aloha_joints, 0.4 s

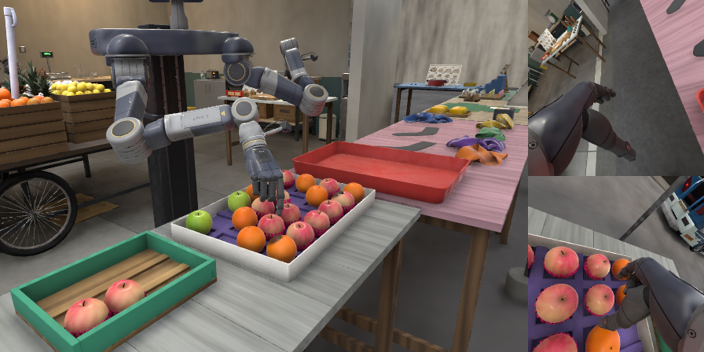R joints 22 62 -73 79 26 -84 66, 607 -107 901, 0 0 -100, 96 -29 0, 54, tips 15 0 125, 15 94 125, 6 44 74, -10 41 66, -22 39 59. L joints 42 72 55 118 -69 -97 -26, 43 578 1069, 0 0 -100, 50 -87 1, 96, tips 15 12 123, 21 -106 124, 4 -106 125, -13 -107 122, -28 -104 102. Torso joints 573. Base. Camera 1243 -681 1257, -72 62 -31, 66 75 -1
[0.732, 1.249, 0.960, 2.059, -1.198, -1.690, -0.446, 1.00, 0.015, 0.012, 0.123, 0.021, -0.106, 0.124, 0.004, -0.106, 0.125, -0.013, -0.107, 0.122, -0.028, -0.104, 0.102, 0.385, 1.089, -1.270, 1.380, 0.447, -1.472, 1.144, 0.56, 0.015, 0.000, 0.125, 0.015, 0.094, 0.125, 0.006, 0.044, 0.074, -0.010, 0.041, 0.066, -0.022, 0.039, 0.059, 0.573, 0.000, 0.000, 0.000]

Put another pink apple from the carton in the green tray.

[0.732, 1.249, 0.960, 2.059, -1.198, -1.690, -0.446, 1.00, 0.015, 0.012, 0.123, 0.021, -0.106, 0.124, 0.004, -0.106, 0.125, -0.013, -0.107, 0.122, -0.028, -0.104, 0.102, 0.385, 1.073, -1.278, 1.371, 0.433, -1.454, 1.147, 0.52, 0.015, 0.004, 0.125, 0.015, 0.089, 0.126, 0.006, 0.044, 0.074, -0.010, 0.041, 0.066, -0.022, 0.039, 0.059, 0.573, 0.000, 0.000, 0.000]
